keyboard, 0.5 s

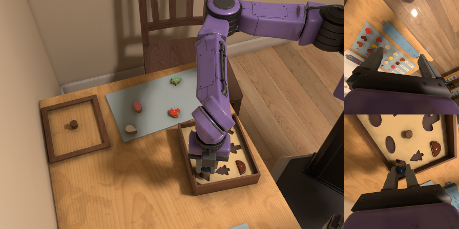R 88 816 453, 0 100 0, 100 0 -9, 25. L 319 666 187, 0 100 0, 80 0 -59, 94. Base. Camera 1694, 0 80 61, 100 0 0

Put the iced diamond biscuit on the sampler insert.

R> f24 x5
